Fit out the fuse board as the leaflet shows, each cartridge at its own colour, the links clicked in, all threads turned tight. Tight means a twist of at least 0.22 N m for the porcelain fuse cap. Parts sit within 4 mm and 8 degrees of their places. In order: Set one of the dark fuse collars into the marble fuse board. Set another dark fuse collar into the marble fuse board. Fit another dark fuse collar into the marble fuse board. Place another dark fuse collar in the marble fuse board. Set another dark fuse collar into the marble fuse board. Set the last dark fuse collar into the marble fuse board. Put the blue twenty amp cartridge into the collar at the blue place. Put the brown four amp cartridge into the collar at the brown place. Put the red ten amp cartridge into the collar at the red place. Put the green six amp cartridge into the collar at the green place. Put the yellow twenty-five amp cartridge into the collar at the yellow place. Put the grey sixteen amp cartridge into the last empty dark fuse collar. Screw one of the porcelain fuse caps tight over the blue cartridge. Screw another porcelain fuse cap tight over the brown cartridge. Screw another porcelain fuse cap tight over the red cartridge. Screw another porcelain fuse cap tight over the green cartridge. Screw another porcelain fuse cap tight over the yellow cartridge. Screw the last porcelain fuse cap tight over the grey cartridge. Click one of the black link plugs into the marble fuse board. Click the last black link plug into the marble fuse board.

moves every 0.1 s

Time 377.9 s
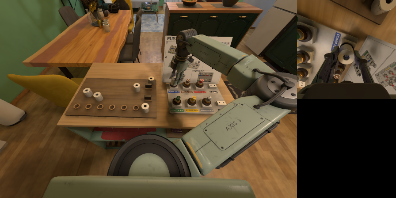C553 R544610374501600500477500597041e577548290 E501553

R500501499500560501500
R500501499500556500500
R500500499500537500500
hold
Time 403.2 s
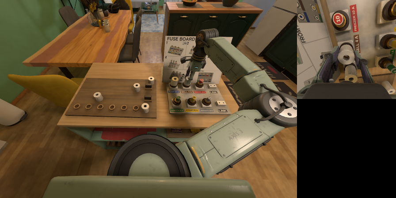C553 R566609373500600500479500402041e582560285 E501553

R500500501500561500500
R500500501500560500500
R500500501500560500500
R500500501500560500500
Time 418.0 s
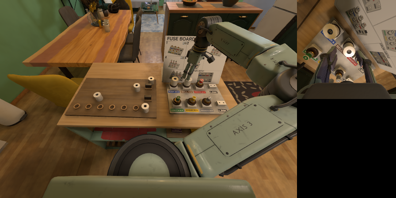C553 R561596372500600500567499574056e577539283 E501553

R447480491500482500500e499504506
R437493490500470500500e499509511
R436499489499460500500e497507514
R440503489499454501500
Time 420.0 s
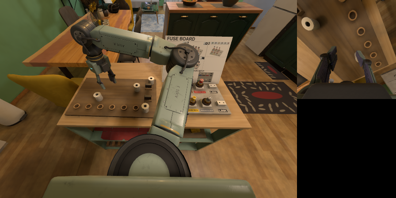C553 R440597353501600500446500416056e530552333 E501553

R443509490500471501500
R454515492500483501500
R466519495501492501500
R479521497
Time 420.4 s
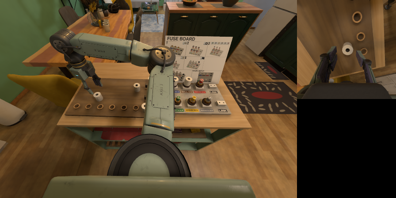C553 R422603350500600500467500406056e512555338 E501553

R490519498
R496514500
R499509500
R500505500
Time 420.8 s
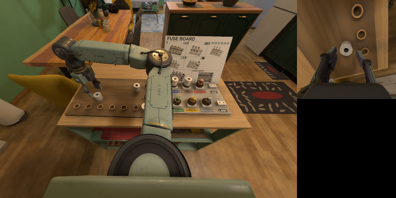C553 R421609349500600500466500406056e510558339 E501553

R500502500
hold
hold
R500509501
R500518502
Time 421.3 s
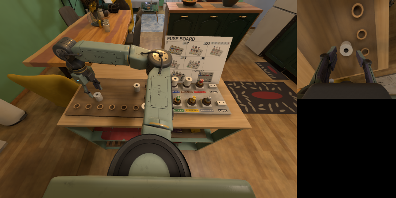C553 R421610349500600500466500406056e510559339 E501553

R500523502
R500523501
R500517500
R500510499
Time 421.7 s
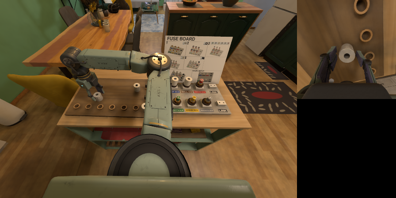C553 R421619350500600500466500406056e510563339 E501553

hold
hold
hold
R500500500500500500481
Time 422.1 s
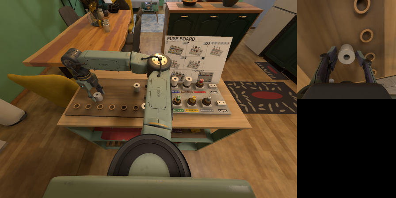C553 R421620350500600500466500406056e510564339 E501553

hold
hold
hold
hold
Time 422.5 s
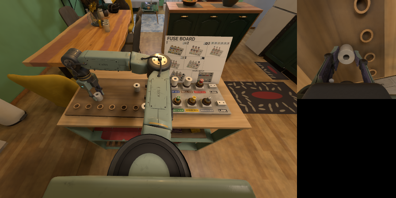C553 R421620350500600500466500406041e510564339 E501553

hold
hold
R500500501500500500494
hold
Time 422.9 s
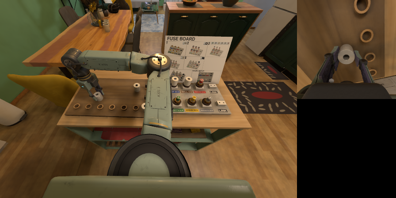C553 R421620350500600500466500406041e510564339 E501553

R500500500
hold
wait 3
R500490500
R500479500
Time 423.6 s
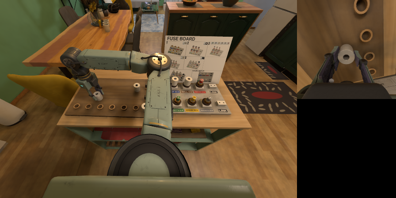C553 R421618350500600500466500406041e510563339 E501553

R501460500
R506448501
R523447504500498500500
R543456506499496500500e537475488
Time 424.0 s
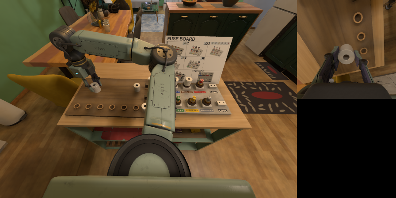C553 R424600350500600501467501406041e513554338 E501553

R559474508499492500500e551481484
R567487510499487499500e558492481
R568497510500482499500
R569500510500479499500e555499474
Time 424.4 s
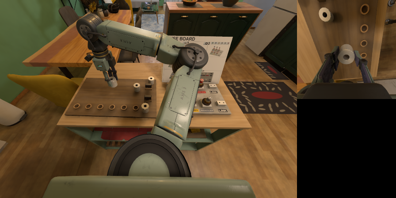C553 R453593354499600500488500401041e536550330 E501553

R569501510500477499500e554499470
R570501509499476499500e551497466
R568501509499476500500e546498464
R570500510500476499500e544501462
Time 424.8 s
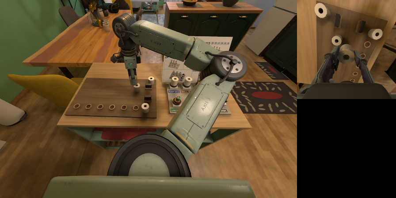C553 R482593358499600500522500402041e557549316 E501553

R568500510500477499500e537498462
R569501511500476499500e533501463
R569500510500476500500e528496462
R569500510500476500500e524499465
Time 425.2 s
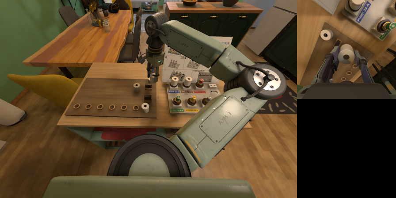C553 R507593361499600500550500413041e571549300 E501553

R568499510500477499500e520503470
R569500510500476499500e516498471
R569500510500476499500e513497473
R568500509501476499500e511503479
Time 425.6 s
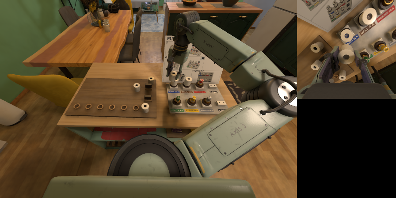C553 R539593366500600499578500437041e578549288 E501553

R567500510501477499500
R569501510500478499500e506502487
R567501510500483499500e502494491
R565501510500487499500e500496496
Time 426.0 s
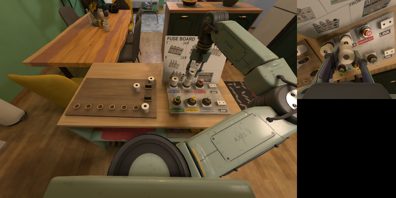C553 R568593370500600499592500461041e581550282 E501553

R557502508501491499500e501503500
R544506507e500504504
R533509505500498499500e500505504
R522510504
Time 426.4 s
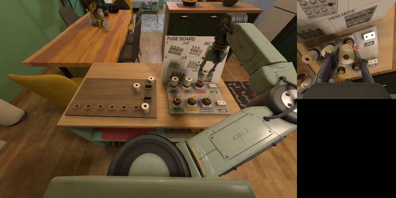C553 R585596372500600500594500467041e581552283 E501553

R511510503
R504509502
R501505501
R500502500
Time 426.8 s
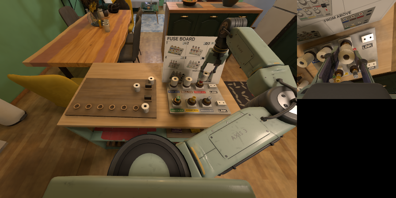C553 R588599372500600500594500467041e581554284 E501553

hold
hold
R500500501
hold
hold
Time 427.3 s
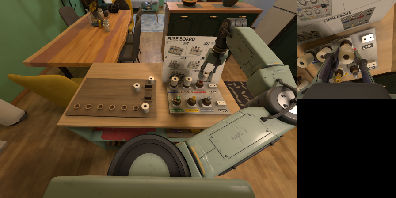C553 R588599372500600500594500467041e581554284 E501553

R500502500
R500505500
R500510500
R500514500
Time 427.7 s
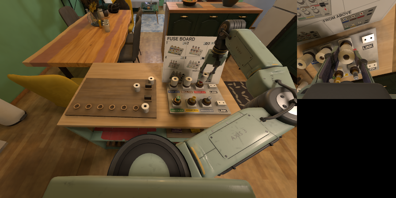C553 R588601372500600500594500467041e582555284 E501553

R500515500
R500514500
R500512500
R500509500
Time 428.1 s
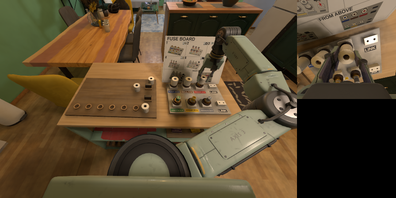C553 R588607372500600500594500467041e583558283 E501553

hold
hold
hold
hold
R500501501500506500500
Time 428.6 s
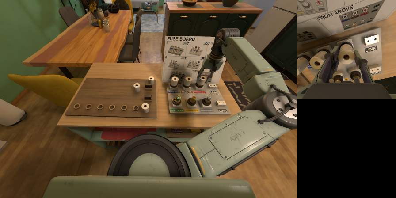C553 R588608372500600500594500467041e583558283 E501553

R500501501500514500500
R500501501500532500500
R500501501500549500500
R500501501501559500500
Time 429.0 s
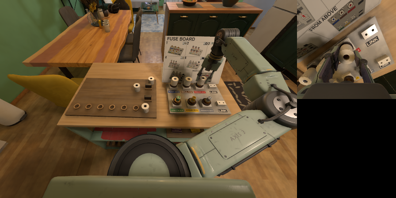C553 R587608372500600500580499440041e583558283 E501553

R500501501501560500500
R500501501500561500500
R500501501500560500500
R500501501500561500500
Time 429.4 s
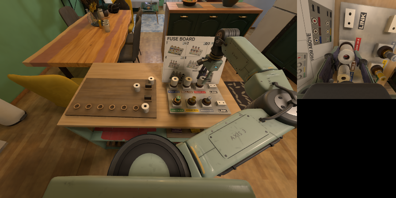C553 R587608373500600500497500400041e582556283 E501553

R500501501500561500500
R500501501500561500500
R500501501500560500500
R500501501500560500500
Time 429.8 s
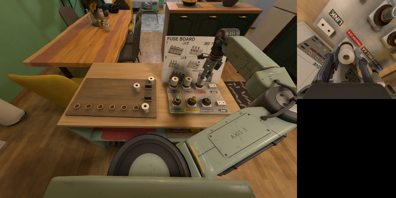C553 R587608373500600500422500437041e582553283 E501553

R500501501500561500500
R500501501500559500500
R500501501500559500500
R500501501500560500500
